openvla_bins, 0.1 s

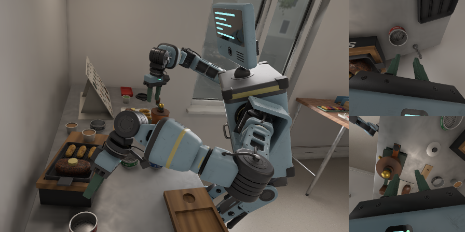R -105 -86 1107, -17 89 43, -66 22 -72, 42. L -219 196 600, -53 84 11, -4 10 -99, 36. Base. Camera 637, 16 -89 -43

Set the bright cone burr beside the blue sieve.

128 128 128 123 153 139 97 122 136 119 139 105 131 82 128 128 128
